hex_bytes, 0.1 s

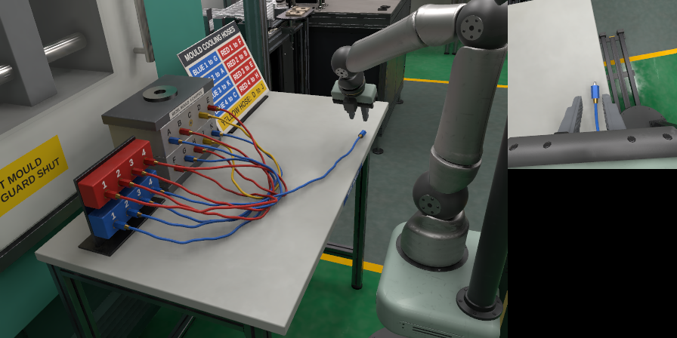R 254 585 1214, 24 87 43, 87 0 -49, 29. Base. Camera 664, -4 52 85, 100 8 0

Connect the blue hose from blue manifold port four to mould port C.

7FF8088127FB7F2806BD2800800800
